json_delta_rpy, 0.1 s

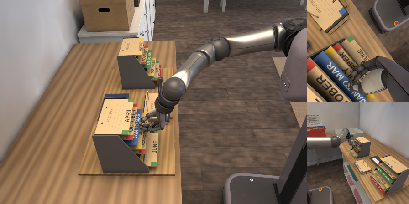R 598 126 920, 88 8 -47, -47 -5 -88, 10, tips 12 28 105, 20 50 105, 6 51 105, -8 33 55. Base. Camera 433 758 1561, 15 -76 -64, -99 -14 -6

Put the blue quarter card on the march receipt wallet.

{"arm": {"position": {"x": 4.2, "y": 0.5, "z": -0.1}}}
